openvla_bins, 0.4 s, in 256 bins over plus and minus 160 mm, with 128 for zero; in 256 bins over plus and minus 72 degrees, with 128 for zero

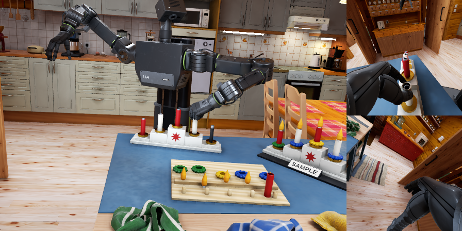R -490 -252 1335, -7 96 27, -42 22 -88, 81, tips 13 -10 103, 18 89 104, 3 90 105, -11 90 102, -24 88 86. L 94 9 1295, -17 66 73, 98 0 22, 8, tips 13 -25 104, 13 -52 106, 5 -38 53, -8 -35 47, -18 -35 43. Base. Camera 480, 7 -96 -26

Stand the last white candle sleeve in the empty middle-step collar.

128 128 128 128 128 128 255 128 128 128 128 128 128 128 128 128 128 128 128 128 128 128 128 130 128 128 128 128 0 128 128 128 128 128 128 128 128 128 128 128 128 128 128 128 128 128 128
